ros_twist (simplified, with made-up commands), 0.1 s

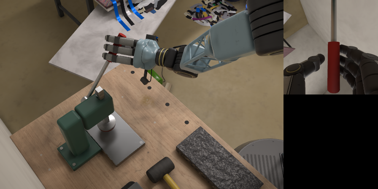R 858 -82 368, 92 -35 -19, 37 62 69, 30, tips 0 -28 176, 30 26 178, 0 25 178, -30 25 178. Camera 681 688 1216, 6 -56 -82, -100 -8 -2

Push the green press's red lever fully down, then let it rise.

twist: {linear: {x: -0.068, y: -0.059, z: -0.108}, angular: {x: 0.61, y: -0.23, z: -0.25}}
gripper: {position: 0.030}
thumb: {thumb_x: 0.000, thumb_y: 0.000, thumb_z: 0.000}
index: {index_x: 0.000, index_y: 0.000, index_z: 0.000}
middle: {middle_x: 0.000, middle_y: 0.000, middle_z: 0.000}
ring: {ring_x: 0.000, ring_y: 0.000, ring_z: 0.000}
